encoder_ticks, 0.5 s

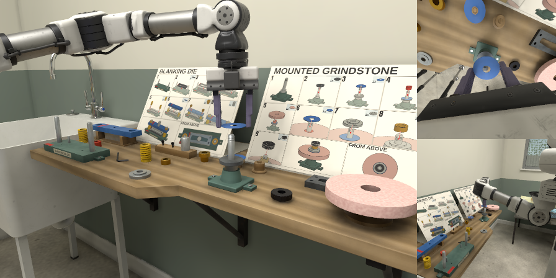R joints -13 104 93 78 76 89 71, 777 -266 148, 1 -1 -100, 70 -71 2, 56. Torso joints 635. Base. Camera 303 -778 277, 60 77 -23, 78 -62 -2
1896,3233,3106,2937,2912,3061,2859,56,635,0,0,2048

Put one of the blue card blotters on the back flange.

1891,3227,3109,2962,2912,3056,2845,52,635,0,0,2048
